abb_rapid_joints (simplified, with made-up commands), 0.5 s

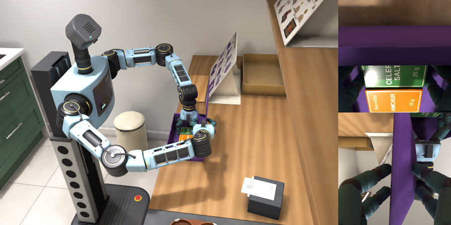R joints 68 36 -61 65 -43 72 12, 578 -75 1032, -3 95 -30, -100 -4 -1, 24, tips 18 -11 131, 19 30 131, -19 38 131, -19 -13 131. L joints 93 24 -103 88 -87 78 65, 492 65 876, 0 -1 -100, 100 2 0, 81, tips 19 48 131, 19 -50 131, -19 -49 131, -19 49 131. Torso joints 663. Base. Camera 673 -1121 1838, -19 80 -58, 98 19 -6
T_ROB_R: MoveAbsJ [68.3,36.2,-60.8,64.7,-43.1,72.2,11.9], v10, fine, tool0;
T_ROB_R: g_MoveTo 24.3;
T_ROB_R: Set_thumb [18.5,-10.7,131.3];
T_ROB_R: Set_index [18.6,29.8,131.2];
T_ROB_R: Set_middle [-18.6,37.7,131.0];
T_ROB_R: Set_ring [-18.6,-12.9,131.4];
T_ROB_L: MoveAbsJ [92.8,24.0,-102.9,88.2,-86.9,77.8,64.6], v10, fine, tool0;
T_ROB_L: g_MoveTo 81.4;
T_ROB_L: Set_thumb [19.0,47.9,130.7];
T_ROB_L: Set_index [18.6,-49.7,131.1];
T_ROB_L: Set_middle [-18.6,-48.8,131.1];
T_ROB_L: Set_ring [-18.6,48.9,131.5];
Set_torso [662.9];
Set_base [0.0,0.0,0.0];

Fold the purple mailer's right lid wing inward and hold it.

T_ROB_R: MoveAbsJ [68.6,35.5,-60.9,63.5,-43.2,72.5,11.6], v10, fine, tool0;
T_ROB_R: g_MoveTo 0.0;
T_ROB_R: Set_thumb [18.5,9.0,121.2];
T_ROB_R: Set_index [18.6,0.2,120.4];
T_ROB_R: Set_middle [-18.6,6.6,123.0];
T_ROB_R: Set_ring [-18.6,15.3,115.7];
T_ROB_L: MoveAbsJ [92.2,23.9,-103.4,88.0,-87.3,77.3,64.5], v10, fine, tool0;
T_ROB_L: g_MoveTo 66.7;
T_ROB_L: Set_thumb [18.9,21.1,128.1];
T_ROB_L: Set_index [18.6,-6.8,125.0];
T_ROB_L: Set_middle [-18.6,-6.9,124.2];
T_ROB_L: Set_ring [-18.6,9.1,125.7];
Set_base [0.1,0.0,0.0];
